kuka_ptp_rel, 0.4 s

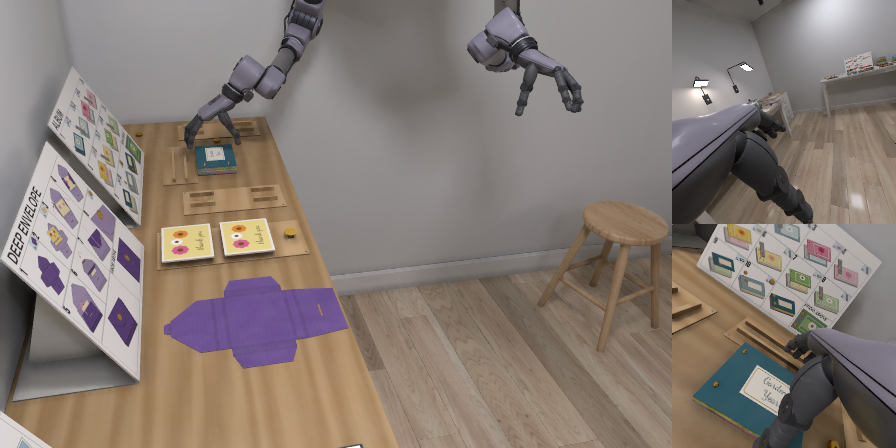R joints -27 21 101 -19 -54 77, 310 -453 56, 7 2 -100, 59 -81 2, 96, tips 15 -21 118, 27 112 121, 5 113 122, -17 113 118, -42 114 94. L joints -27 6 138 -43 -74 78, 329 401 300, 45 18 -87, -30 -89 -34, 96, tips 15 12 123, 26 -105 124, 5 -106 125, -16 -106 122, -40 -102 103. Torso joints 683. Base. Camera 1704 437 752, -81 -30 -50, -36 93 3

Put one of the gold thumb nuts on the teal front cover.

R: PTP_REL {A1 -1.03, A2 1.45, A3 3.43, A4 1.34, A5 -2.59, A6 -0.05}
R: SET_little({little_x 0.7, little_y -4.1, little_z 3.2})
L: PTP_REL {A1 0.00, A2 -0.05, A3 0.00, A4 -0.02, A5 0.02, A6 -0.03}
